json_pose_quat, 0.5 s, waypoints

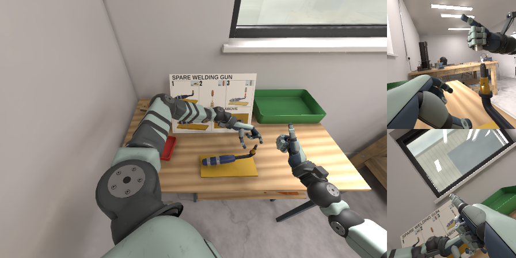R 504 148 1087, -30 95 2, 95 30 11, 0, tips 55 80 67, 19 34 50, 4 31 49, -10 30 47. L 545 207 946, -20 -78 -59, -78 50 -39, 39, tips 12 -5 104, 13 -75 105, 5 -37 63, -8 -34 55. Base. Head 52 49. Camera 104 63 1488, 41 52 -75, 78 -62 0
{"right": {"position": [0.504, 0.148, 1.087], "rotation": [0.552, -0.381, -0.586, -0.454], "gripper": 0.000, "thumb": [0.055, 0.080, 0.067], "index": [0.019, 0.034, 0.050], "middle": [0.004, 0.031, 0.049], "ring": [-0.010, 0.030, 0.047]}, "left": {"position": [0.545, 0.207, 0.946], "rotation": [0.278, 0.353, -0.819, 0.357], "gripper": 0.039, "thumb": [0.012, -0.005, 0.104], "index": [0.013, -0.075, 0.105], "middle": [0.005, -0.037, 0.063], "ring": [-0.008, -0.034, 0.055]}, "base": [0.000, 0.000, 0.000], "head": [0.900, 0.849]}

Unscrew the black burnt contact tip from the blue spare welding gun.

{"right": {"position": [0.560, 0.020, 1.077], "rotation": [0.415, -0.533, -0.608, -0.418], "thumb": [0.054, 0.080, 0.067], "index": [0.019, 0.036, 0.048], "middle": [0.004, 0.034, 0.045], "ring": [-0.010, 0.032, 0.044]}, "left": {"position": [0.521, 0.204, 1.013], "rotation": [0.539, 0.341, -0.684, 0.355], "gripper": 0.036, "thumb": [0.012, -0.006, 0.104], "index": [0.013, -0.073, 0.105], "middle": [0.005, -0.036, 0.063], "ring": [-0.008, -0.033, 0.056]}}
